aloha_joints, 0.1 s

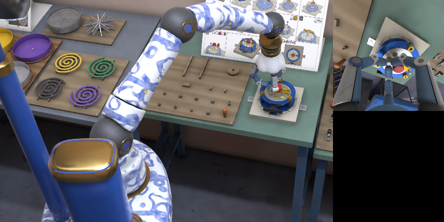R joints 37 52 -22 72 20 60 46, 436 -438 63, 0 -1 -100, -30 -95 0, 11, tips 0 -13 133, 12 7 133, -11 7 133. Torso joints 512. Base. Camera -878 -301 1317, 69 11 -71, 5 -99 -10
[0.640, 0.906, -0.392, 1.249, 0.354, 1.047, 0.810, 0.07, 0.000, -0.013, 0.133, 0.012, 0.007, 0.133, -0.011, 0.007, 0.133, 0.512, 0.000, 0.000, 0.000]

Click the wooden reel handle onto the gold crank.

[0.640, 0.905, -0.392, 1.249, 0.354, 1.048, 0.810, 0.11, 0.000, -0.016, 0.132, 0.013, 0.009, 0.133, -0.014, 0.008, 0.133, 0.512, 0.000, 0.000, 0.000]
